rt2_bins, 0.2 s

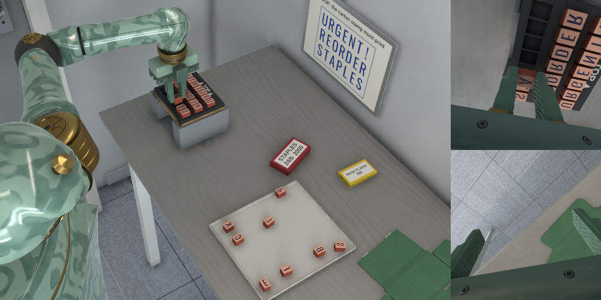R 467 -228 262, 0 0 -100, 0 100 0, 110. L 226 640 128, 1 -1 -100, 84 54 0, 21. Base. Camera 365 -373 1066, -1 66 -75, 100 2 0

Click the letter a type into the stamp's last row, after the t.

0 128 128 128 128 128 128 0 128 128 120 128 128 128 255 128 128 128
